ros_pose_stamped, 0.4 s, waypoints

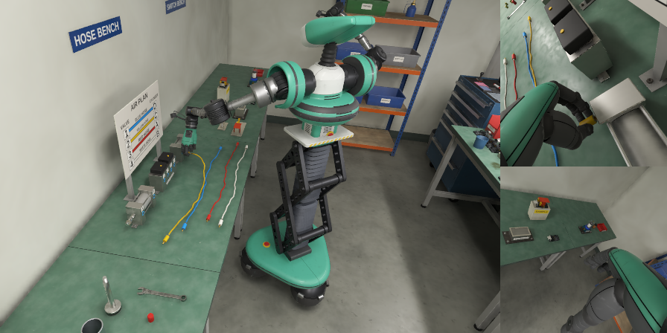R 476 -314 568, 0 0 -100, 100 0 0, 96, tips 15 -12 123, 21 106 124, 4 106 125, -13 107 122, -28 104 102. L 379 525 65, 19 -10 -98, 80 -56 21, 7, tips 15 -37 124, 24 -59 125, 7 -59 125, -10 -42 56, -22 -42 51. Base. Camera -1073 979 992, 72 -42 -56, -47 -88 6
right_pose: {position: {x: 0.4764, y: -0.3143, z: 0.5684}, orientation: {x: 0.707, y: 0.707, z: -0.001, w: 0.001}}
right_gripper: {position: 0.0960}
right_thumb: {thumb_x: 0.0149, thumb_y: -0.0120, thumb_z: 0.1231}
right_index: {index_x: 0.0211, index_y: 0.1056, index_z: 0.1242}
right_middle: {middle_x: 0.0039, middle_y: 0.1063, middle_z: 0.1253}
right_ring: {ring_x: -0.0125, ring_y: 0.1067, ring_z: 0.1216}
right_little: {little_x: -0.0281, little_y: 0.1044, little_z: 0.1022}
left_pose: {position: {x: 0.3787, y: 0.5248, z: 0.0646}, orientation: {x: 0.882, y: 0.460, z: 0.060, w: 0.089}}
left_gripper: {position: 0.0069}
left_thumb: {thumb_x: 0.0152, thumb_y: -0.0373, thumb_z: 0.1236}
left_index: {index_x: 0.0242, index_y: -0.0590, index_z: 0.1250}
left_middle: {middle_x: 0.0067, middle_y: -0.0594, middle_z: 0.1249}
left_ring: {ring_x: -0.0100, ring_y: -0.0423, ring_z: 0.0560}
left_little: {little_x: -0.0220, little_y: -0.0420, little_z: 0.0507}
base: {forward: 0.0000, left: 0.0000, turn_left: 0.000}

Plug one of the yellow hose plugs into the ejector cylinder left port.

right_pose: {position: {x: 0.4766, y: -0.3144, z: 0.5684}, orientation: {x: 0.707, y: 0.707, z: -0.001, w: 0.001}}
left_pose: {position: {x: 0.3811, y: 0.5284, z: 0.0643}, orientation: {x: 0.882, y: 0.460, z: 0.061, w: 0.089}}
left_gripper: {position: 0.0000}
left_thumb: {thumb_x: 0.0250, thumb_y: -0.0890, thumb_z: 0.0837}
left_index: {index_x: 0.0178, index_y: -0.0297, index_z: 0.1089}
left_middle: {middle_x: 0.0037, middle_y: -0.0304, middle_z: 0.1049}
left_ring: {ring_x: -0.0100, ring_y: -0.0429, ring_z: 0.0560}
left_little: {little_x: -0.0216, little_y: -0.0420, little_z: 0.0505}
base: {forward: 0.0001, left: -0.0001, turn_left: 0.000}
